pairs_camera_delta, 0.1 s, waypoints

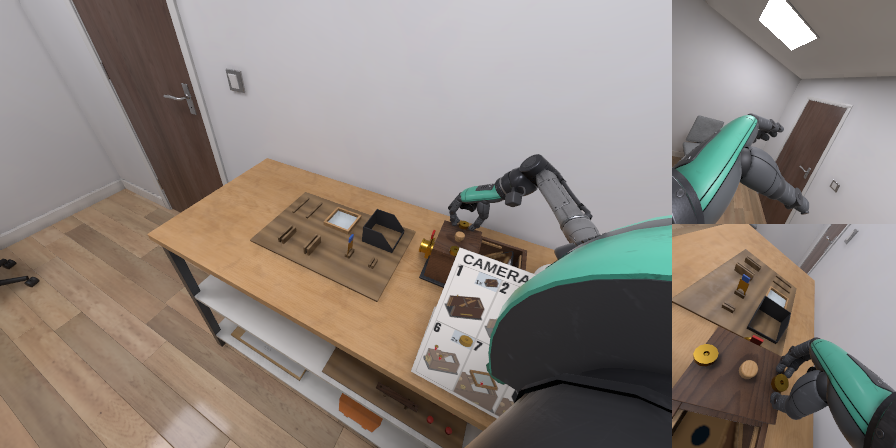R 358 -1 793, 0 76 65, -77 -41 48, 29, tips 15 25 124, 24 69 125, 6 69 125, -10 41 65, -21 39 59. L -587 -22 2, 27 -52 81, 84 53 6, 96, tips 15 12 123, 21 -106 124, 4 -106 125, -13 -107 122, -28 -104 102. Base. Head -30 41. Camera 667, 0 -75 -66

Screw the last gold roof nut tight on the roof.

R: position x=+0 y=-1 z=-1 rotation rx=+0.0 ry=-3.4 rz=-3.0 grip=-1 thumb thumb_x=+0 thumb_y=+0 thumb_z=+0 index index_x=+0 index_y=-1 index_z=+0 middle middle_x=+0 middle_y=+0 middle_z=+0 ring ring_x=+0 ring_y=-1 ring_z=+1 little little_x=+1 little_y=+0 little_z=+0 | L: position x=-1 y=+0 z=+0 rotation rx=-0.2 ry=-0.1 rz=+0.0 | base forward=+0 left=+0 turn_left=+0.0 | head pan=+0.1 tilt=-0.1
